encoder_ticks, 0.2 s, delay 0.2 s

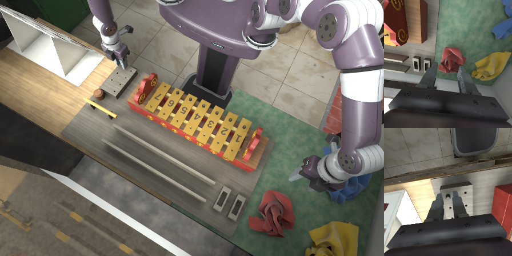R joints 21 23 45 107 0 5 -22, 321 -287 840, -1 0 -100, -2 100 0, 24. L joints 41 41 12 69 5 54 -44, 458 519 1007, 10 -1 -99, -1 100 -1, 50. Torso joints 734. Base. Camera 716 249 1675, -33 -14 -93, -50 87 5
2284,2305,2565,3266,2051,2109,1792,24,2520,2514,2184,2836,2106,2660,1549,50,734,0,0,2048

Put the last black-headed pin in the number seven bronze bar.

2284,2309,2567,3263,2051,2105,1794,24,2520,2514,2184,2836,2106,2660,1549,50,734,0,0,2048
